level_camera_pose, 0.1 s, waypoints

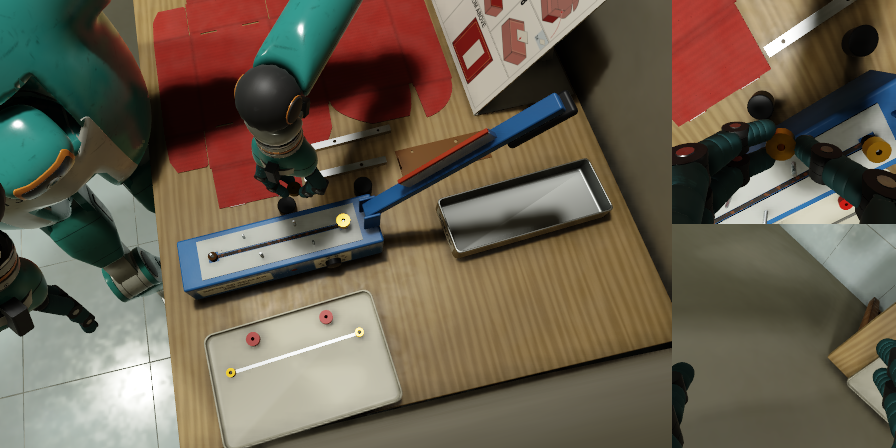R -360 544 50, -23 88 -42, 52 48 71, 126, tips 0 -75 146, 12 74 147, -12 74 147. L -96 710 321, 0 100 -1, 93 0 -36, 12, tips 0 15 145, 12 -14 146, -12 -13 146. Base. Camera 829, -4 94 34, 100 5 0
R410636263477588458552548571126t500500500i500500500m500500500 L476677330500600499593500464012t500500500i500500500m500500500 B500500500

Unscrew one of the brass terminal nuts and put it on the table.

R410636262 L484681336501600499595499470000t500494498i500505499m500506498
